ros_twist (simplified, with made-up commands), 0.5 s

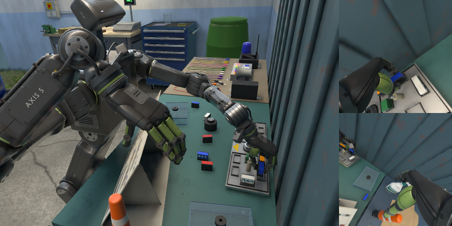R 381 -383 376, 0 0 -100, 100 0 0, 96, tips 15 -12 123, 21 106 124, 4 106 125, -13 107 122, -28 104 102. L 633 -19 63, 0 0 -100, -100 5 0, 17, tips 15 -30 124, 24 -62 125, 7 -62 126, -10 -43 56, -22 -42 51. Base. Camera 548 -734 660, -29 83 -48, 95 31 -5

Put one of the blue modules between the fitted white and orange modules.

right_twist: {linear: {x: 0.000, y: 0.000, z: 0.000}, angular: {x: 0.00, y: 0.00, z: 0.00}}
right_gripper: {position: 0.096}
right_thumb: {thumb_x: 0.000, thumb_y: 0.000, thumb_z: 0.000}
right_index: {index_x: 0.000, index_y: 0.000, index_z: 0.000}
right_middle: {middle_x: 0.000, middle_y: 0.000, middle_z: 0.000}
right_ring: {ring_x: 0.000, ring_y: 0.000, ring_z: 0.000}
right_little: {little_x: 0.000, little_y: 0.000, little_z: 0.000}
left_twist: {linear: {x: 0.003, y: 0.004, z: -0.004}, angular: {x: 0.00, y: 0.00, z: 0.00}}
left_gripper: {position: 0.002}
left_thumb: {thumb_x: 0.000, thumb_y: 0.000, thumb_z: 0.000}
left_index: {index_x: 0.000, index_y: 0.000, index_z: 0.000}
left_middle: {middle_x: 0.000, middle_y: 0.000, middle_z: 0.000}
left_ring: {ring_x: 0.000, ring_y: 0.000, ring_z: 0.000}
left_little: {little_x: 0.000, little_y: 0.000, little_z: 0.000}
cmd_vel: {linear: {x: 0.000, y: 0.000}, angular: {z: 0.000}}
